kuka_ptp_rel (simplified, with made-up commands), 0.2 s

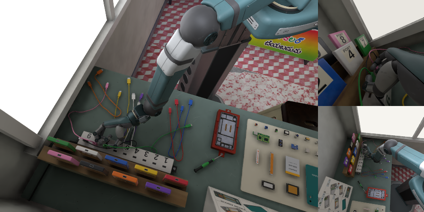R joints 80 98 69 -63 76, 212 -661 857, 70 -63 -33, -65 -75 5, 9, tips 17 30 106, 18 64 107, 6 44 74. Torso joints 842. Base. Camera 447 -595 1599, -39 22 -89, 36 93 7

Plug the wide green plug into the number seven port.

PTP_REL {A1 -0.09, A2 -1.47, A3 1.69, A4 1.10, A5 1.85}
GRIP(8.6)
